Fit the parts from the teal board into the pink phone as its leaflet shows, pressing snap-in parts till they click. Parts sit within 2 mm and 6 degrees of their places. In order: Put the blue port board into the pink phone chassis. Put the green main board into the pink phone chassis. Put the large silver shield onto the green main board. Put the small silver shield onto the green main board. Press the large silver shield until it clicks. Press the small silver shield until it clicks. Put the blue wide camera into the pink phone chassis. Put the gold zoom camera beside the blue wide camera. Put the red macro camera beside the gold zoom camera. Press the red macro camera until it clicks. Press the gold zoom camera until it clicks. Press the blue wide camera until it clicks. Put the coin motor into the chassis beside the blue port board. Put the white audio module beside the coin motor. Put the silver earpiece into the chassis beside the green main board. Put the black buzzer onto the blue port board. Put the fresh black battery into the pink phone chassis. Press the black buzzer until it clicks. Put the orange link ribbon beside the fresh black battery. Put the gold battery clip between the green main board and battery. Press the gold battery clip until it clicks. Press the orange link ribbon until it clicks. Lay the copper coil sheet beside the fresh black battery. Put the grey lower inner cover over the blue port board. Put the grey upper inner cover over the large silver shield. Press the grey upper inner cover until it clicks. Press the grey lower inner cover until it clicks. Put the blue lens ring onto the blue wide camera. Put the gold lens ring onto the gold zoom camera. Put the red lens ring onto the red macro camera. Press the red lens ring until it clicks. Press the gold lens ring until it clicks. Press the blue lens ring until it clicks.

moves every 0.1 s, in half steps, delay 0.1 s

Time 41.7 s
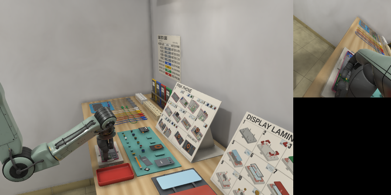C517 R445644499504600495474506596003t522540629i524571631m508553583r487549574e381612441

R500490500r500500503
R503480501m499500502r500500502
R504472502
R505470501r500500501
R505472501
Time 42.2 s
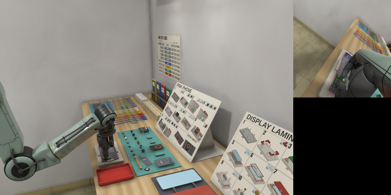C517 R446640500504600495474506596002t522541629i524572631m508552589r487548579e383611442

R503482501
hold
hold
hold
Rt504502501i499504502m500500502
Rt529515502i498528511m500501517r500499508
